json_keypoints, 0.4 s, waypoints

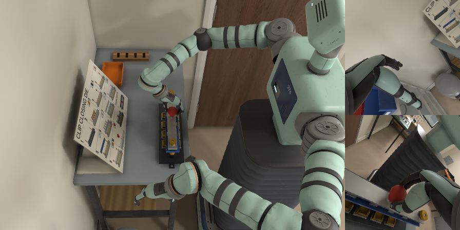R 426 -140 168, 0 -1 -100, -97 25 0, 36, tips 13 15 104, 20 64 105, 5 63 105. L 498 322 323, 0 0 -100, -100 0 0, 81, tips 13 10 103, 18 -89 104, 3 -90 105. Base. Camera 504 681 1195, -6 -61 -79, -100 3 5
{"right": {"points": [425.5, -139.0, 287.6, 453.0, -147.0, 167.7, 398.6, -132.9, 167.5], "thumb": [12.8, 14.7, 104.4], "index": [20.4, 63.5, 105.3], "middle": [5.2, 63.4, 105.3]}, "left": {"points": [498.6, 321.6, 443.0, 448.0, 321.6, 323.2, 548.6, 321.6, 322.9], "thumb": [12.7, 10.3, 103.3], "index": [17.8, -89.0, 104.3], "middle": [3.4, -89.5, 105.2]}, "base": [0.0, 0.0, 0.000]}

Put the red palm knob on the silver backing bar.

{"right": {"points": [427.6, -139.1, 277.6, 447.9, -145.3, 157.6, 407.8, -134.7, 157.5], "thumb": [14.4, 35.7, 99.4], "index": [19.1, 52.4, 103.3], "middle": [4.8, 53.4, 102.3]}, "left": {"points": [498.7, 321.3, 443.1, 448.2, 321.5, 323.1, 548.8, 321.5, 323.0]}, "base": [0.0, 0.2, 0.000]}
